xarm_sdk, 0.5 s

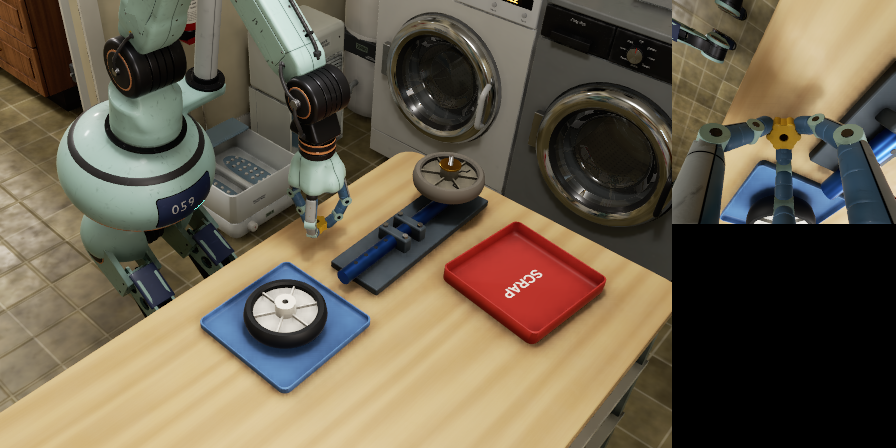R 430 -34 41, 0 1 -100, 100 -1 0, 23, tips 0 -21 145, 17 10 145, -16 9 145. Camera 1061 -766 861, -48 59 -65, 77 64 3
arm.set_servo_cartesian([430.0, -33.9, 40.8, 180.0, -0.3, 89.2])
arm.set_gripper_position(140)
arm.move_thumb(0.0, -20.7, 145.3)
arm.move_index(17.0, 9.5, 145.1)
arm.move_middle(-16.4, 9.3, 145.0)

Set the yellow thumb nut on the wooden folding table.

arm.set_servo_cartesian([428.8, -35.8, 25.8, 179.9, -0.3, 87.6])
arm.set_gripper_position(52)
arm.move_thumb(0.0, -7.0, 139.0)
arm.move_index(-0.9, -0.7, 134.6)
arm.move_middle(1.2, 0.1, 135.4)
